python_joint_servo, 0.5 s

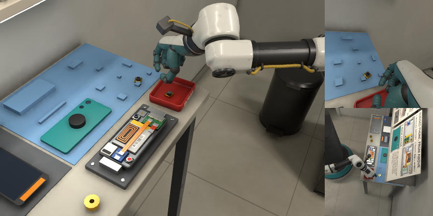R joints -9 59 108 23 -66 89, 443 -516 45, 26 17 -95, 50 -87 -2, 9, tips 18 30 106, 18 64 108, 6 44 72, -10 40 65, -21 38 58. Torso joints 356. Base. Camera 352 128 548, 9 -72 -68, -98 -17 5
arm.servo_j([-0.162, 1.028, 1.876, 0.404, -1.145, 1.559])
arm.gripper.move(0.009)
arm.move_thumb(0.018, 0.030, 0.106)
arm.move_index(0.018, 0.064, 0.108)
arm.move_middle(0.006, 0.044, 0.072)
arm.move_ring(-0.010, 0.040, 0.065)
arm.move_little(-0.021, 0.038, 0.058)
torso.move(0.356)
base.move(0.000, 0.000, 0.000)

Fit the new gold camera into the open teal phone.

arm.servo_j([0.014, 0.987, 1.567, 0.809, -0.768, 1.006])
arm.move_thumb(0.018, 0.029, 0.106)
arm.move_index(0.018, 0.064, 0.107)
arm.move_middle(0.006, 0.044, 0.074)
arm.move_ring(-0.010, 0.040, 0.066)
arm.move_little(-0.021, 0.039, 0.059)
